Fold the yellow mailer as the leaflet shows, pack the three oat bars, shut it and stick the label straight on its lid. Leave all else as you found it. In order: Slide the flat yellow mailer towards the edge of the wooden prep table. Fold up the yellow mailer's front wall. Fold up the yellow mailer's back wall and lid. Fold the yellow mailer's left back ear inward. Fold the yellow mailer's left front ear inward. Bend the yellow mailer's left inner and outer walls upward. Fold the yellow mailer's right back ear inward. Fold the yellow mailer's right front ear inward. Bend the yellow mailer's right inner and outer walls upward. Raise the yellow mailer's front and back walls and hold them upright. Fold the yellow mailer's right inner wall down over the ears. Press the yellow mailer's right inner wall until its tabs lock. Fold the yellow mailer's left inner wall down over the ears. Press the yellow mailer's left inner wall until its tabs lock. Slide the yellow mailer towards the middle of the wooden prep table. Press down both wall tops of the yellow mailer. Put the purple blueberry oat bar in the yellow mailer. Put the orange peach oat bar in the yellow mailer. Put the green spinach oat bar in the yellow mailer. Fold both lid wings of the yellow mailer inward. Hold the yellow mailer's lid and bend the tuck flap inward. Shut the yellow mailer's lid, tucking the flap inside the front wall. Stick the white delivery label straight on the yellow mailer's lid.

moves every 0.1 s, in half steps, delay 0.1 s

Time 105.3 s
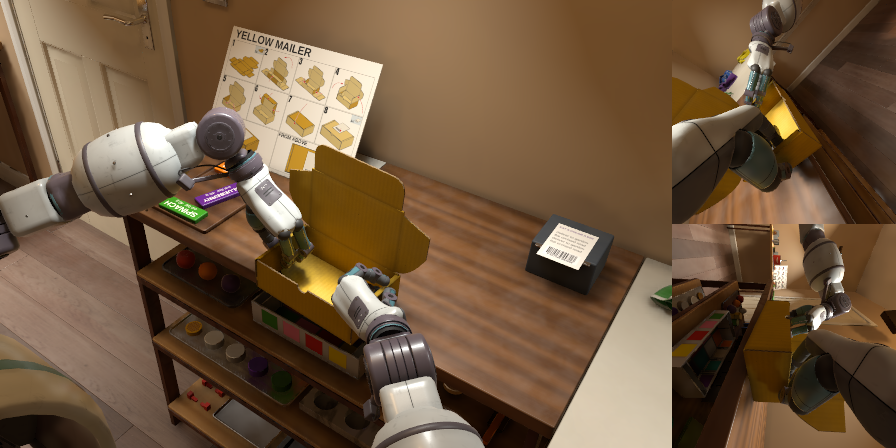C537 R523682446543544579423472557000t517549651i530570655m505568655e537671277 L478686477509598519422495562004t522451651i530427654m506427654e352661457

Lt502482493i499514495m500508497
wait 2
Lt501488496i500510497m500506498
Lt500497499i500502499m500501499
Lt500501500i500499500m500499500
hold
Lt500501500i500499500m500499500
hold
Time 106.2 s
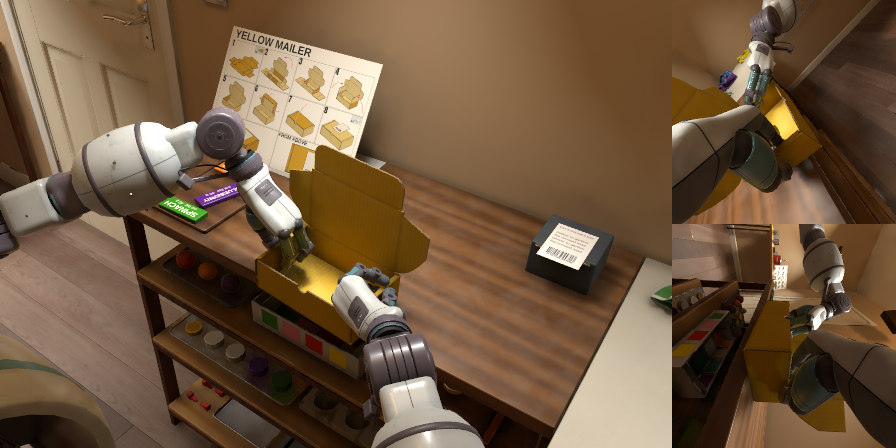C537 R523682446543544579423472557000t517549651i530570655m505568655e537671277 L478686477509598519422495562008t522453651i530425654m505425654e352661457

Lt500503500i500497500m500497500
Lt501504500i500496500m501496500
hold
Lt500505501m500498500
Lt499506501
